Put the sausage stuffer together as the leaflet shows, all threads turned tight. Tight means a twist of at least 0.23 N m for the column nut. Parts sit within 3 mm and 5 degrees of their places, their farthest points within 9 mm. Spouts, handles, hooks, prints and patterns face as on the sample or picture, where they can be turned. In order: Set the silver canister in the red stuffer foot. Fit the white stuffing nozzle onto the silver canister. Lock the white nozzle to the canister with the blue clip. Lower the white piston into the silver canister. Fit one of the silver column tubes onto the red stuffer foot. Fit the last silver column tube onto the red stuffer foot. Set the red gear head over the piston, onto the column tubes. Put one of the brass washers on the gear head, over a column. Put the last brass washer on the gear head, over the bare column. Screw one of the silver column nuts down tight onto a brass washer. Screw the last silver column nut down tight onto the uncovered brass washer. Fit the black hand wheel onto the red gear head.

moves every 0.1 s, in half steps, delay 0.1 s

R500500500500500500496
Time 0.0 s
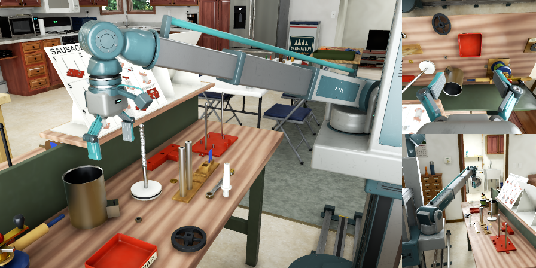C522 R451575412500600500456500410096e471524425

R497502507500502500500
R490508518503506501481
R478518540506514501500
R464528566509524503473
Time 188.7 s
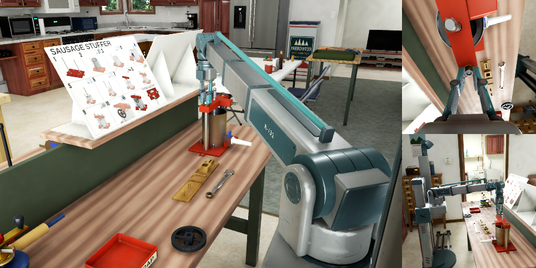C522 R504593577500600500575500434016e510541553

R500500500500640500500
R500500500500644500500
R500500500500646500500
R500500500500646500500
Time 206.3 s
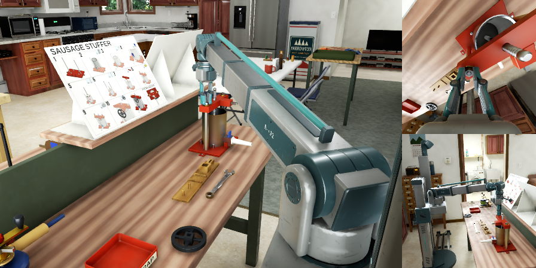C522 R504594577500600500587500549016e510542554

R500500500500500500510
R500500500500500500509
hold
hold
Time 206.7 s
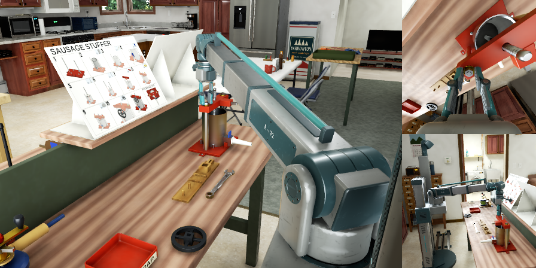C522 R504594577500600500587500549025e510542554

R500500500502494499500
R500500500502456499500
R500500500500412500500
R500500500500376500500
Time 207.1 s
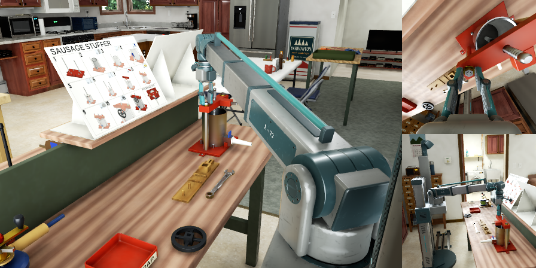C522 R504594577500600500581499559025e510542553

R500500500500362500500
R500500500500358500500
R500500500500356500500
R500500500500356500500
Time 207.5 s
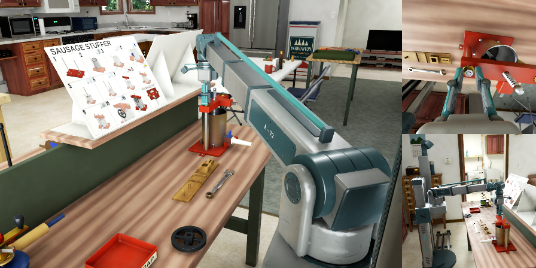C522 R504594577500600501519499598025e510542553

R502500499500354500500
R500500500500354500500
R500500500500354500500
R500500500500356500500
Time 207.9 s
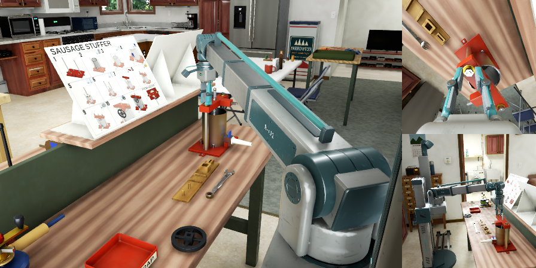C522 R504594577500600500442499582025e511542553

R500500500500356500500
R500500500500356500500
R500500500502356499500
R500500500502356499500
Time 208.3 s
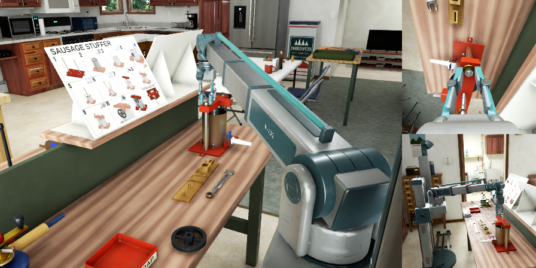C522 R504594577499600500401499515025e511542553

R500500500502356499500
R500500500499354498500
R500500500499354498500
R500500500499354498500
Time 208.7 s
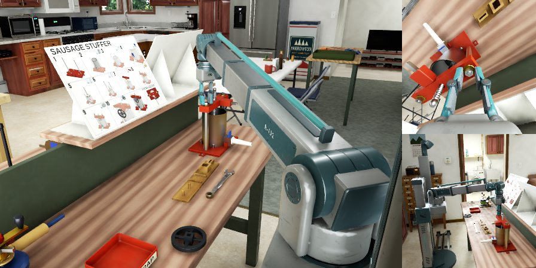C522 R504594577500600500421500439025e511542553

R500500500500356500500
R500500500500356500500
R500500500500356500500
R500500500500356500500
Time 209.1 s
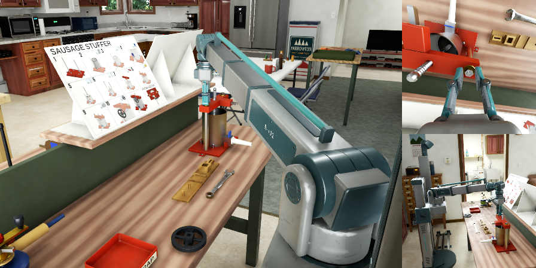C522 R504594577500600500489500401025e510542554

R500500500500354500500
R500500500500354500500
R500500500500362500500
R500500500500400500500
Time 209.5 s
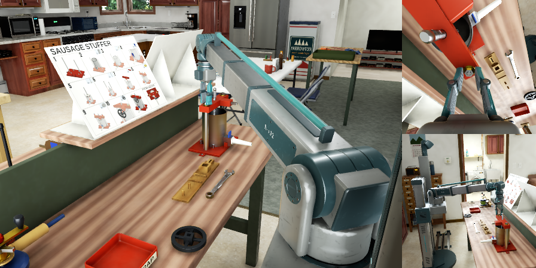C522 R504594577500600500564500423025e510542554

R500500500500444500500
hold
R500500500500494500483
hold
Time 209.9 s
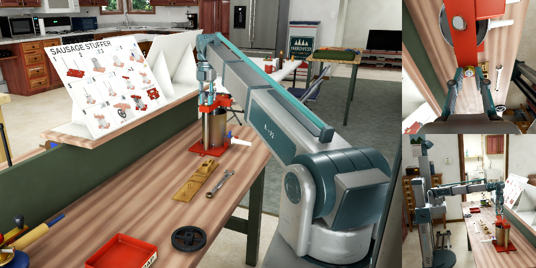C522 R504594577500600500586500449025e510542554

hold
hold
hold
hold
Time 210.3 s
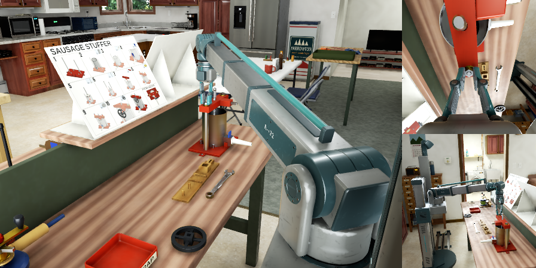C522 R504594577500600500586500449017e510542554

R500500500500508500500
R500500500500546500500
R500500500500588500500
R500500500500622500500
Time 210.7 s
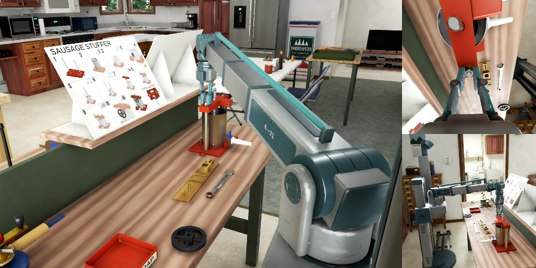C522 R504594577500600500580500440016e510542554

R500500500500638500500
R500500500500644500500
R500500500500644500500
R500500500500644500500
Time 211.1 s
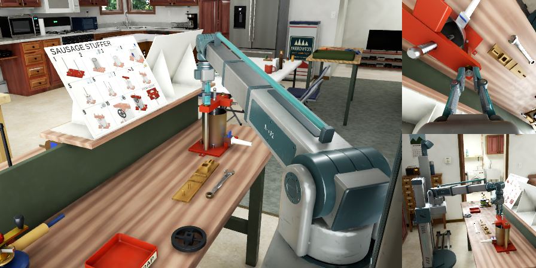C522 R504594577500600500517500401016e510542554

R500500500500644500500
R500500500500646500500
R500500500500646500500
R500500500500646500500
